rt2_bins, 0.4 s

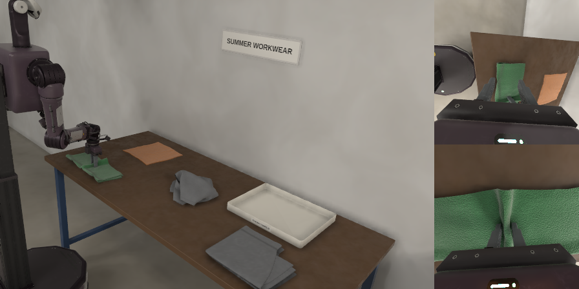R 380 21 819, 1 0 -100, -3 -100 0, 22. L 278 222 969, 43 -2 -90, 90 -2 43, 50. Base. Camera -569 -1798 1757, 68 63 -36, 70 -71 8

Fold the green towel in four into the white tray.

0 128 128 128 128 128 128 223 128 128 128 128 128 128 139 128 128 128
